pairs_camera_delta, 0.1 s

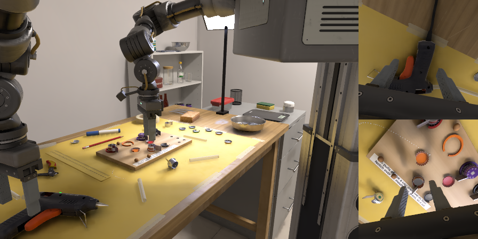R -98 49 857, 0 96 28, -40 -26 88, 43. L -310 159 501, 0 96 27, -90 -12 42, 75. Base. Camera 357, 0 -96 -28

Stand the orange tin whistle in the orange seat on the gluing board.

R: position x=+5 y=+0 z=+1 rotation rx=+0.0 ry=+11.9 rz=+3.4 | L: position x=+0 y=+0 z=+0 | base forward=+0 left=+0 turn_left=+0.0
